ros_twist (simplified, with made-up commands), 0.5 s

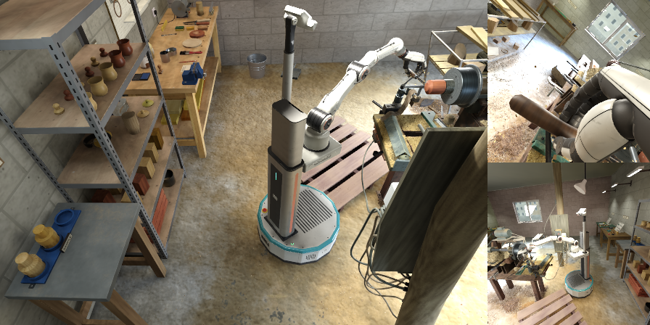R 959 44 270, 22 -20 -96, 86 -43 29, 26, tips 22 38 176, 30 86 178, 6 85 178, -18 81 173, -39 83 155. Base. Camera -965 -942 1387, 33 61 -72, 85 -53 -5

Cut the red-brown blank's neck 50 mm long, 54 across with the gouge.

twist: {linear: {x: 0.000, y: 0.000, z: 0.000}, angular: {x: 0.00, y: 0.00, z: 0.00}}
gripper: {position: 0.011}
thumb: {thumb_x: 0.000, thumb_y: 0.000, thumb_z: 0.000}
index: {index_x: 0.000, index_y: 0.000, index_z: 0.000}
middle: {middle_x: 0.000, middle_y: 0.000, middle_z: 0.000}
ring: {ring_x: 0.000, ring_y: 0.000, ring_z: 0.000}
little: {little_x: 0.000, little_y: 0.000, little_z: 0.000}
cmd_vel: {linear: {x: 0.000, y: 0.000}, angular: {z: 0.000}}
